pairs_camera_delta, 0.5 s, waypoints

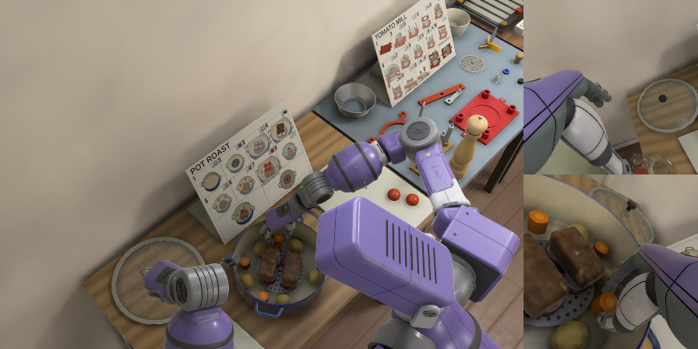R 49 179 1601, 1 58 81, -98 18 -11, 23, tips 15 29 124, 24 68 125, 6 66 125, -10 43 56. L -170 236 1101, 1 58 81, 81 47 -35, 96, tips 15 12 123, 23 -106 124, 6 -106 125, -10 -40 67. Base. Camera 2196, -1 -58 -81

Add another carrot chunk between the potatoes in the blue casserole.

R: position x=+0 y=+11 z=+16 rotation rx=-0.1 ry=+0.0 rz=+0.1 grip=-15 thumb thumb_x=+1 thumb_y=+9 thumb_z=-2 index index_x=-1 index_y=-5 index_z=-1 middle middle_x=+0 middle_y=-3 middle_z=-2 ring ring_x=+0 ring_y=+0 ring_z=+0 | L: position x=+0 y=+0 z=+0 thumb thumb_x=+0 thumb_y=+0 thumb_z=+0 index index_x=-1 index_y=+0 index_z=+0 middle middle_x=+0 middle_y=+0 middle_z=+0 ring ring_x=+0 ring_y=+0 ring_z=+0 | base forward=+0 left=+0 turn_left=+0.0
